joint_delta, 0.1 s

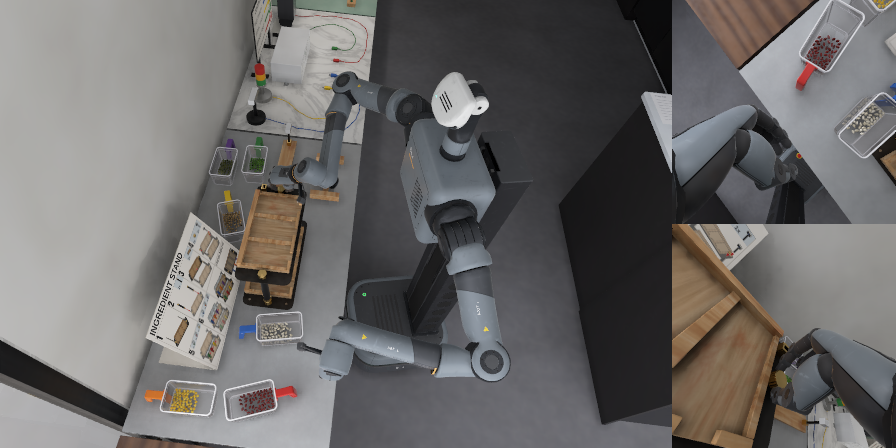R joints 48 63 -75 127 23 -99 93, 507 -217 228, -4 -31 -95, 93 -37 8, 11, tips 17 28 123, 25 65 125, 6 45 64, -14 43 56. L joints -14 70 4 119 81 -88 100, 404 370 210, -15 -75 -65, -14 -64 76, 23, tips 16 -27 124, 25 -67 124, 6 -67 125, -13 -40 67. Torso joints 792. Base. Camera 488 742 1462, -10 -54 -84, -99 12 5

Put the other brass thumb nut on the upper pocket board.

R500500500500499500500502t500499500i500501500m500500500r500500500 Lt500500500i500500500m500500500r500500500 B500500500
